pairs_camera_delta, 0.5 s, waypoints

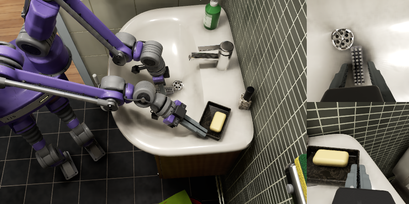R 165 101 953, 82 53 23, -42 81 -40, 3. L 43 -56 1176, 20 45 87, 4 88 -47, 39. Camera 1774, -6 -47 -88

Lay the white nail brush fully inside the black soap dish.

R: position x=+0 y=+0 z=+0 grip=-3 | L: position x=+0 y=+0 z=+0 rotation rx=+0.4 ry=-0.2 rz=+0.1 grip=-39
